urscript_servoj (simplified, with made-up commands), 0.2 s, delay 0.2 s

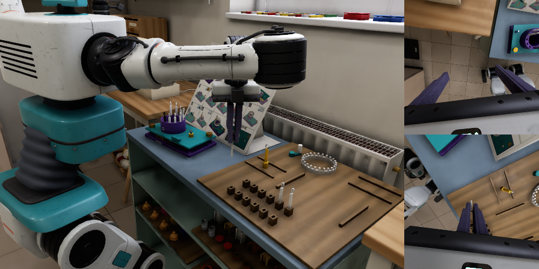R joints 122 77 -122 128 -86 86 8, 340 -333 862, 0 -1 -100, 64 -76 1, 7. L joints -22 128 32 108 125 -83 34, 399 324 1007, 0 0 -100, 0 -100 0, 128. Torso joints 285. Base. Camera -358 -750 1236, 73 55 -41, 61 -79 1
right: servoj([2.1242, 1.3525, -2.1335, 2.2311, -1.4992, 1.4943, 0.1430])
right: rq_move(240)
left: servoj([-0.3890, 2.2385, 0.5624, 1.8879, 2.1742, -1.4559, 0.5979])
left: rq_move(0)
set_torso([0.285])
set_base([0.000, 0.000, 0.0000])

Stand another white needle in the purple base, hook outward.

right: servoj([2.0479, 0.9451, -1.9993, 2.1527, -1.3612, 1.3957, -0.2452])
right: rq_move(254)
left: servoj([-0.3889, 2.2368, 0.5619, 1.8887, 2.1738, -1.4549, 0.5978])
set_torso([0.286])
set_base([0.000, 0.000, -0.0001])
